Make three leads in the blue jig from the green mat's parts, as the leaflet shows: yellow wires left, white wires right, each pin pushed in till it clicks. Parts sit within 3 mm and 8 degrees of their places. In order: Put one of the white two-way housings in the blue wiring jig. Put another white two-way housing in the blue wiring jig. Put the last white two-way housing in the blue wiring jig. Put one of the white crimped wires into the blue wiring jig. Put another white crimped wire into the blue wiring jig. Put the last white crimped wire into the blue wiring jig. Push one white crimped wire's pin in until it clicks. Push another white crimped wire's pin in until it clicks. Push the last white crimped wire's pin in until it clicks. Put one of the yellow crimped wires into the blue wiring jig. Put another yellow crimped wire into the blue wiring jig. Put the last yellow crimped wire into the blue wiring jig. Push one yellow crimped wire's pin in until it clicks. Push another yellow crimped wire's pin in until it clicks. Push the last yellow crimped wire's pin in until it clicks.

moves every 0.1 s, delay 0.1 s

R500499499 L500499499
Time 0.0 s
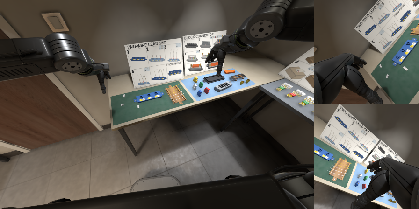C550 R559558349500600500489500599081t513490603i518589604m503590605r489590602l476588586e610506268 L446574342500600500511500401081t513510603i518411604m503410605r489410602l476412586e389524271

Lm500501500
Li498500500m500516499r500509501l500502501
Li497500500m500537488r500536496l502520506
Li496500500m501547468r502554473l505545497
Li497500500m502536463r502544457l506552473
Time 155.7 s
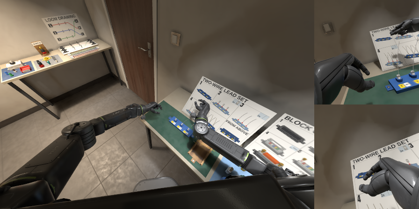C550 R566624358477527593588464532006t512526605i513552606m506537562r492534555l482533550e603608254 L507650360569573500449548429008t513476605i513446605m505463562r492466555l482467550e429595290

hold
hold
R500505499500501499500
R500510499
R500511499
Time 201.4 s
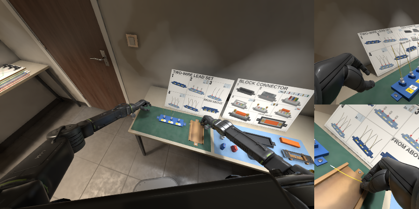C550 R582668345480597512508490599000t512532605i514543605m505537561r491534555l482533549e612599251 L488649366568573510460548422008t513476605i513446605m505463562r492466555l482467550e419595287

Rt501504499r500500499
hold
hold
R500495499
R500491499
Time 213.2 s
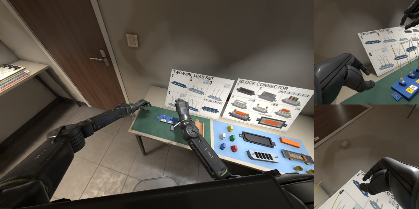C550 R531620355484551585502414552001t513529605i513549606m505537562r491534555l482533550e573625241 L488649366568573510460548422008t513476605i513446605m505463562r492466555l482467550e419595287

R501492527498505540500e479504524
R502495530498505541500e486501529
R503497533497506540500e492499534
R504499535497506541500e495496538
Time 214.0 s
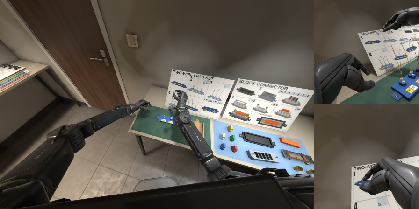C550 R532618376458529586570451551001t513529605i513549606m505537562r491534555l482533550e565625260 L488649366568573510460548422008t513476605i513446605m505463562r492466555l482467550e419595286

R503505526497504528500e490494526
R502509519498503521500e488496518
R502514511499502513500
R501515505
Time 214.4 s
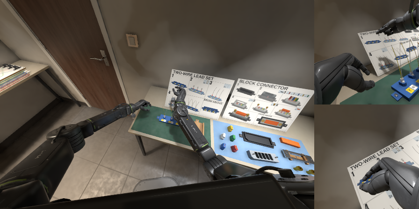C550 R532619384454518587583475549001t513529605i513549606m505537562r491534555l482533550e562623266 L488649366568573510460548422008t513476605i513446605m505463562r492466555l482467550e419595286

hold
R500506499
hold
hold
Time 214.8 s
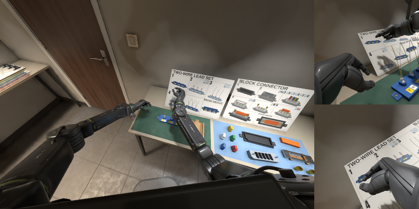C550 R532622385454516587584478549001t513529605i513549606m505537562r491534555l482533550e561623266 L488649366568573510460548422008t513476605i513446605m505463562r492466555l482467550e419595286

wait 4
R501499499
hold
hold
R501504499
R501509499500501500500
R501511499
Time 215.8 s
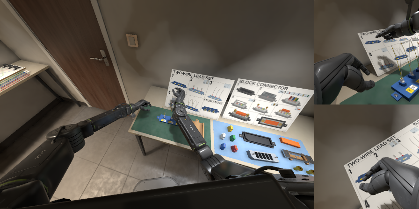C550 R533623385454516587584478549001t513529605i513549606m505537562r491534555l482533550e561623266 L488649366568573510460548422008t513476605i513446605m505463562r492466555l482467550e419595286

R501509498
R502506497
R503503496
R504501495
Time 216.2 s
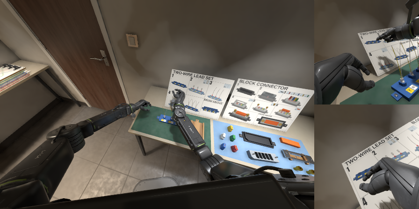C550 R533626385454516587585478548001t513529605i513549606m505537562r491534555l482533550e560624266 L488649366568573510460548422008t513476605i513446605m505463562r492466555l482467550e419595286

R504501495
R504502496
R503504497
R503505498
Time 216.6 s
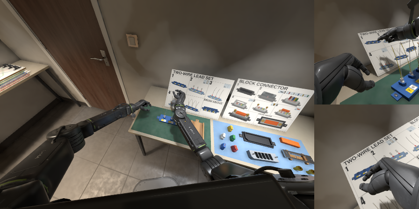C550 R534627384455518587585479548001t513529605i513549606m505537562r491534555l482533550e561624265 L488649366568573510460548422008t513476605i513446605m505463562r492466555l482467550e419595287

R502506499
R503507499
R503507499
R504508499
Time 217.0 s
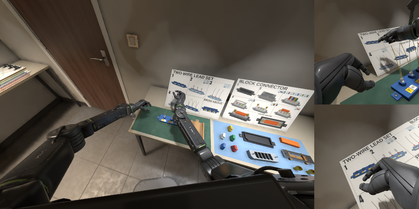C550 R534628384455520587585480549001t513529605i513549606m505537562r491534555l482533550e561624266 L488649367568573510460548422008t513476605i513446605m505463562r492466555l482467550e420595287

R503507499
R503507499
hold
R503508499
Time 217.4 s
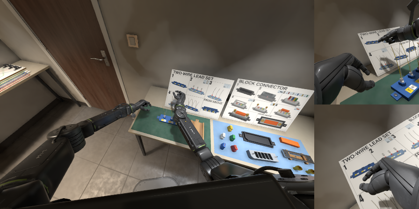C550 R534628384454518587585482549001t513529605i513549606m505537562r491534555l482533550e561624266 L488649367568573510460548422008t513476605i513446605m505463562r492466555l482467550e420595288

hold
hold
hold
R503501498
R502494499
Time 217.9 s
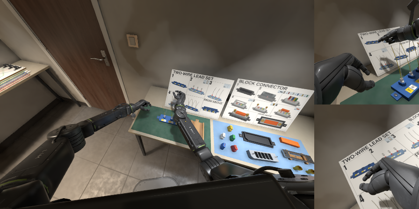C550 R534628384454518587585483549001t513529605i513549606m505537562r491534555l482533550e560624266 L488649367568573510460548422008t513476605i513446605m505463562r492466555l482467550e420595288

R497486500
R491479503
R480478506
R470484509
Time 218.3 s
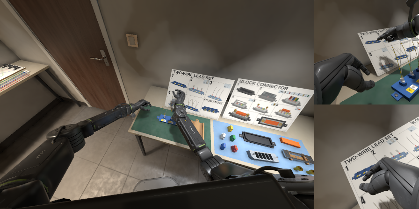C550 R532625384455519587585480549001t513529605i513549606m505537562r491534555l482533550e560624265 L488649366568573510460548422008t513476605i513446605m505463562r492466555l482467550e419594286

R465492510
R465496511e477493519
R474503508e484494515
R485507505
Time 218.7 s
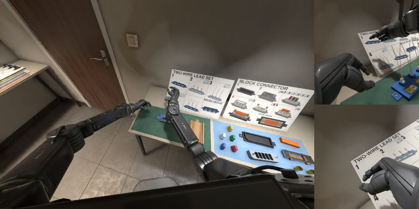C550 R522623388455516588585478548001t513529605i513549606m505537562r491534555l482533550e552622271 L488649366568573510460548422008t513476605i513446605m505463562r492466555l482467550e419594286

R493509501
R499508499
R500506499
R501505499
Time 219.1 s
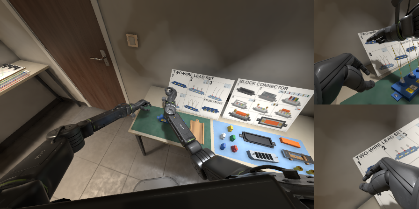C550 R520625389455516588585478548001t513529605i513549606m505537562r491534555l482533550e551622272 L488649366568573510460548422008t513476605i513446605m505463562r492466555l482467550e419594286

R501504498
R503502496
R504502495
R504501494
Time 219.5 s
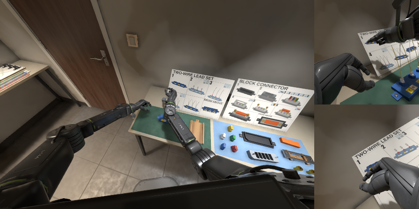C550 R520626388455517587585479548001t513529605i513549606m505537562r491534555l482533550e552622271 L488649366568573510460548422008t513476605i513446605m505463562r492466555l482467550e419594287

R504503496
R503504497
R503506498
R502507498
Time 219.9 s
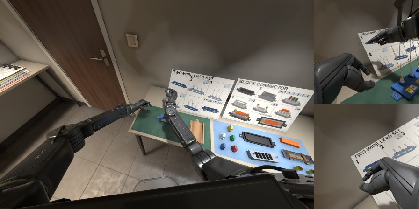C550 R521627388455518587585479549001t513529605i513549606m505537562r491534555l482533550e552622271 L488649366568573510460548422008t513476605i513446605m505463562r492466555l482467550e419595287

R503507498
R503508498
R504508499
R504508499
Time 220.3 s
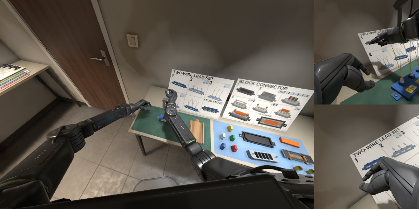C550 R521628388454520587585481549001t513529605i513549606m505537562r491534555l482533550e552622271 L488649367568573510460548422008t513476605i513446605m505463562r492466555l482467550e420595287

hold
R503507499
hold
hold
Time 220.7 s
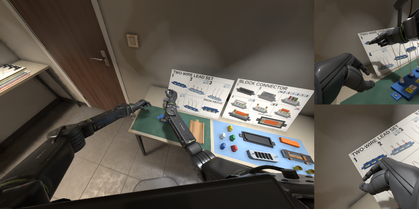C550 R521628389453518586586485550001t513529605i513549606m505537562r491534555l482533550e551622271 L488649367568573510460548422008t513476605i513446605m505463562r492466555l482467550e420595288

R503507498
hold
R503506498
R503500498
R502493498
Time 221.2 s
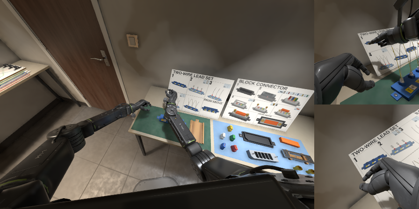C550 R521628388453518586586485549001t513529605i513549606m505537562r491534555l482533550e551622271 L488649367568573510460548422008t513476605i513446605m505463562r492466555l482467550e420595288

R497485500
R490479501
R478479503
R467485504
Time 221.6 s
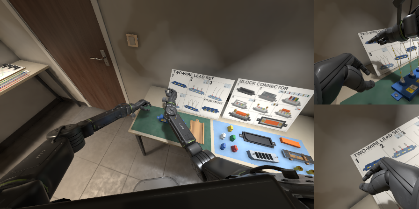C550 R520626388455519587585480549001t513529605i513549606m505537562r491534555l482533550e551622270 L488649366568573510460548422008t513476605i513446605m505463562r492466555l482467550e419594286

R462492506e480488519
R463497506e484487522
R473503505e491489519
R484508503
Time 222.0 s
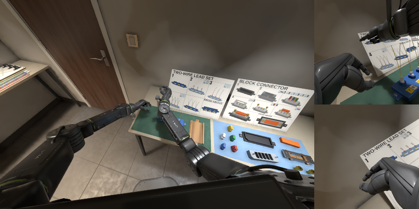C550 R510623390455517588585478548001t513529605i513549606m505537562r491534555l482533550e545620275 L488649366568573510460548422008t513476605i513446605m505463562r492466555l482467550e419594287

R494509501
R498508499
R500506499
R501505499
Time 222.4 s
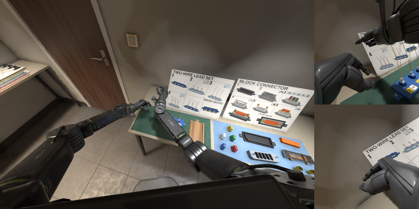C550 R505625391455516588585478548001t513529605i513549606m505537562r491534555l482533550e544618278 L488649366568573510460548422008t513476605i513446605m505463562r492466555l482467550e419594286

R502504500
R504502502
R505501503
R506501504
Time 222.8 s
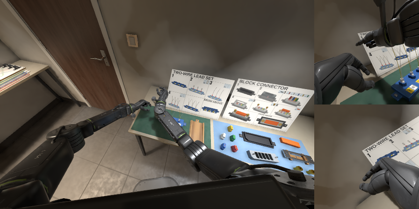C550 R506626391455517587585479548001t513529605i513549606m505537562r491534555l482533550e544618279 L488649366568573510460548422008t513476605i513446605m505463562r492466555l482467550e419595287

R505503503
R504505501
R504507499
R503508498
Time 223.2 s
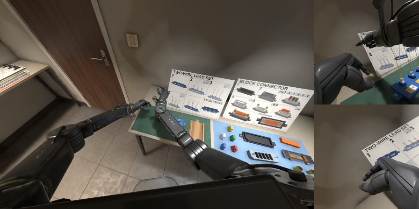C550 R507627393455518587585479548001t513529605i513549606m505537562r491534555l482533550e544617280 L488649366568573510460548422008t513476605i513446605m505463562r492466555l482467550e419595287

R503509498
R503509498e499500500
Re499500500
hold
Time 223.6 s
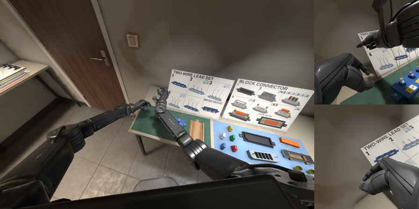C550 R507629393455520587585480549001t513529605i513549606m505537562r491534555l482533550e544617280 L488649367568573510460548422008t513476605i513446605m505463562r492466555l482467550e420595287

hold
R504504497
hold
hold
